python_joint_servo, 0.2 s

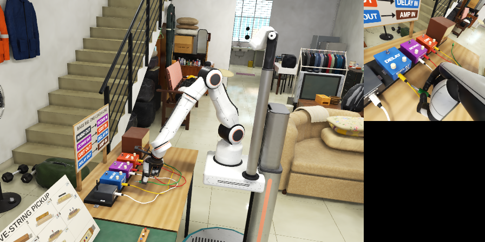R joints -36 23 125 -59 44 143, 506 200 67, 17 28 -95, 28 -93 -22, 0, tips 26 51 154, 26 79 156, 9 64 89, -14 61 79, -31 59 72. Torso joints 570. Base. Camera 131 1516 910, 13 -94 -33, -98 -16 6
arm.servo_j([-0.623, 0.408, 2.185, -1.025, 0.776, 2.497])
arm.gripper.move(0.000)
arm.move_thumb(0.026, 0.051, 0.154)
arm.move_index(0.026, 0.079, 0.156)
arm.move_middle(0.009, 0.064, 0.089)
arm.move_ring(-0.014, 0.061, 0.079)
arm.move_little(-0.031, 0.059, 0.072)
torso.move(0.570)
base.move(0.000, 0.000, 0.000)

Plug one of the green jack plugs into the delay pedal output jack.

arm.servo_j([-0.568, 0.463, 2.125, -0.953, 0.811, 2.505])
arm.move_thumb(0.029, 0.069, 0.145)
arm.move_index(0.029, 0.064, 0.148)
arm.move_middle(0.009, 0.063, 0.089)
arm.move_ring(-0.015, 0.061, 0.079)
arm.move_little(-0.030, 0.059, 0.072)
